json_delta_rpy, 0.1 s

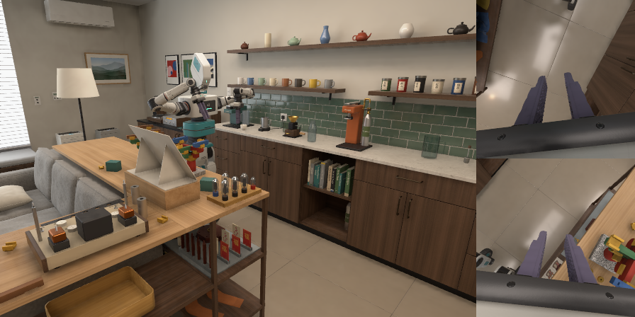R 439 -336 340, 38 15 -91, 36 -93 0, 32. L 370 130 239, 0 0 -100, -36 93 0, 32. Base. Camera 1875 -1901 661, -57 77 -28, 80 60 0

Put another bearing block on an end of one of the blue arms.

{"base": {"forward": -5.5, "left": 0.0, "turn_left": -0.2}}
